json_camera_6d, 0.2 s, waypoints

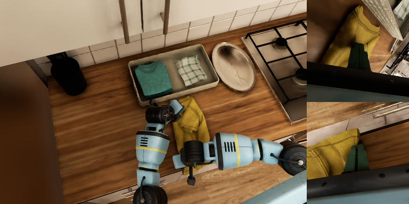R 126 262 998, -5 43 90, -97 20 -15, 2. L 129 37 1103, 55 -7 83, 58 -69 -44, 0. Base. Camera 1944, 1 -42 -91
{"right": {"position": [0.126, 0.262, 0.998], "rotation": [0.242, 0.881, -0.406, -0.969, 0.196, -0.152], "gripper": 0.002}, "left": {"position": [0.129, 0.037, 1.103], "rotation": [-0.603, -0.722, 0.340, 0.576, -0.688, -0.441], "gripper": 0.000}, "base": [0.000, 0.000, 0.000]}

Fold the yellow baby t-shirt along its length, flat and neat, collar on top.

{"right": {"position": [0.122, 0.261, 0.994], "rotation": [0.225, 0.883, -0.412, -0.972, 0.172, -0.162], "gripper": 0.000}, "left": {"position": [0.129, 0.037, 1.105], "rotation": [-0.603, -0.722, 0.340, 0.577, -0.689, -0.438], "gripper": 0.005}, "base": [0.000, 0.000, 0.000]}
